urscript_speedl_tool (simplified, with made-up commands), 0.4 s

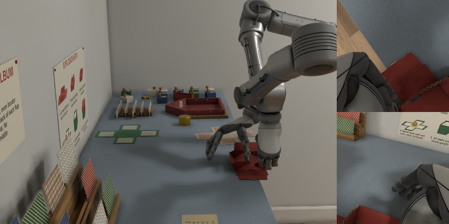R 178 565 1515, -12 90 -42, -99 -11 6, 104, tips 9 -9 133, 25 111 135, 7 112 135, -12 112 131. L 271 560 1445, 3 81 58, 4 -59 81, 0, tips 23 -48 87, 18 -56 136, 7 -47 80, -11 -43 72. Base. Camera 591, -1 26 97, 100 3 0

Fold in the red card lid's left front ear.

right: speedl(in_tool([0.000, 0.000, 0.000, 0.00, 0.00, 0.00]), a=5)
right: rq_move(36)
right: set_thumb([0.003, 0.006, 0.001])
right: set_index([0.000, 0.000, 0.000])
right: set_middle([0.000, 0.000, 0.000])
right: set_ring([0.000, 0.000, 0.000])
left: speedl(in_tool([-0.019, 0.042, 0.042, 0.00, 0.00, 0.00]), a=5)
left: rq_move(255)
left: set_thumb([0.000, 0.000, 0.000])
left: set_index([0.002, 0.016, -0.006])
left: set_middle([0.000, 0.000, 0.000])
left: set_ring([0.000, 0.000, 0.000])
set_base([0.000, 0.000, 0.000])
